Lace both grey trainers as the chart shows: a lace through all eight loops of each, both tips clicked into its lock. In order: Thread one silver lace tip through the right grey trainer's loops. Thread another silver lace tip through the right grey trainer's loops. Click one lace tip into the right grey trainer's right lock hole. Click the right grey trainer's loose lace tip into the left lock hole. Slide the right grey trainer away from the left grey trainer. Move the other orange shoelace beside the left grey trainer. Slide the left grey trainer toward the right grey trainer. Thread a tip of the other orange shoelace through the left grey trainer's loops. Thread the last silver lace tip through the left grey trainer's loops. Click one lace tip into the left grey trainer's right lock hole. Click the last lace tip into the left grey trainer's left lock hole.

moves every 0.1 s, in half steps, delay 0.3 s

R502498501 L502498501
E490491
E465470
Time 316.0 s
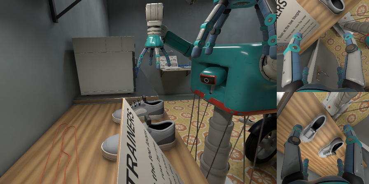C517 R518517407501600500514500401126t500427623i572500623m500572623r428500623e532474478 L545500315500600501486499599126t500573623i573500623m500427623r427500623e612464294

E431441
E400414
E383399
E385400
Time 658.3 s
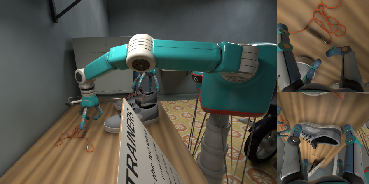C517 R508549419480591464589501454126t500427623i573500623m500573623r427500623e549496504 L442577395500600500400500510019t500517611i596500608m500485611r407500612e504502363

R528540474500498500500t500505500i495500500m500494500r505500500 L482528491501502504500
R532558465t500505500r505500500 L476538489501504504500
R519566464t500502501i497500501m500497501r504500501 L478540490501502504500
R503568469t500511502i484500503m500484503r516500503 L485536495m500499500
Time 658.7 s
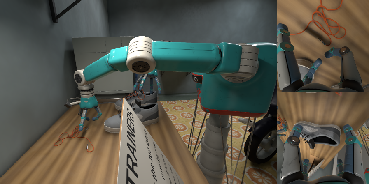C517 R510552417480591464589501455126t500429623i571500624m500571623r430500623e548497504 L440579394499600499400499510014t500514611i596500609m500487611r407500612e503503364

R491566471t500502501i496500501m500495501r504500501e496536464 L494524498i501500499
R488562474t500507502i487500502m500486502r513500502 L501514498
R490546480t500495499i507500498m500508498r492500498 L501504498r498500498
R496530488t500496498 L503502499500502500500r501500500
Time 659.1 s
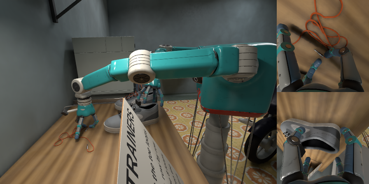C517 R513567410481591464589501455109t500438625i561500626m500560625r440500625e547504498 L436588392497600500401497511014t500514611i596500609m500486611r407500612e503513368

R498516495i509500497r490500497 Lr500500499
Ri505500498r496500499 Lr499500499
Ri502500499 L503502499r496500497
Rt500504500i497500500m500498500r503500500 Lm500499501r496500496
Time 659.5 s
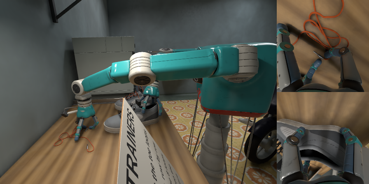C517 R511576407481591464589501455117t500434624i565500624m500565624r434500624e546511492 L436589392497600501401497512014t500514611i597500608m500486610r407500612e503515369

Rt500507500i495500500m500496500r505500500 Lr496500496
Rt500505500i495500500 Lm500499502r499500499
Ri495500500m500496500r504500500 Lr499500498
Rt500501500i499500500m500496500r504500500 Lr498500498
Rt500501500i501500500r504500500 Lt500501501r498500497
Rt500502500m500496500r499500500 Lr497500496
